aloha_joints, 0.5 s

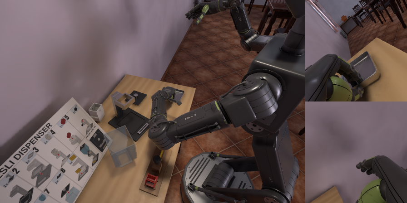R joints 56 47 -14 119 -127 89 -95, 529 -232 434, 43 65 -63, 86 -51 6, 96, tips 15 -12 123, 21 106 124, 4 106 125, -13 107 122, -28 104 102. L joints 47 35 -75 87 100 -29 -53, 466 5 18, 10 -35 -93, -25 90 -37, 0, tips 15 -38 123, 24 -53 125, 7 -53 125, -10 -40 65, -21 -39 58. Torso joints 458. Base. Camera 21 689 762, 48 -54 -69, -75 -66 -1
[0.820, 0.604, -1.304, 1.519, 1.737, -0.498, -0.921, 0.00, 0.015, -0.038, 0.123, 0.024, -0.053, 0.125, 0.007, -0.053, 0.125, -0.010, -0.040, 0.065, -0.021, -0.039, 0.058, 0.971, 0.817, -0.250, 2.072, -2.212, 1.549, -1.659, 1.00, 0.015, -0.012, 0.123, 0.021, 0.106, 0.124, 0.004, 0.106, 0.125, -0.013, 0.107, 0.122, -0.028, 0.104, 0.102, 0.458, 0.000, 0.000, 0.000]

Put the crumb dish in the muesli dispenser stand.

[0.861, 0.777, -1.351, 1.692, 1.512, -0.375, -0.551, 0.00, 0.016, -0.047, 0.121, 0.023, -0.048, 0.123, 0.005, -0.046, 0.122, -0.010, -0.040, 0.059, -0.021, -0.039, 0.054, 0.970, 0.818, -0.249, 2.075, -2.211, 1.550, -1.658, 1.00, 0.015, -0.012, 0.123, 0.021, 0.106, 0.124, 0.004, 0.106, 0.125, -0.013, 0.107, 0.122, -0.028, 0.104, 0.102, 0.458, 0.000, 0.000, 0.000]
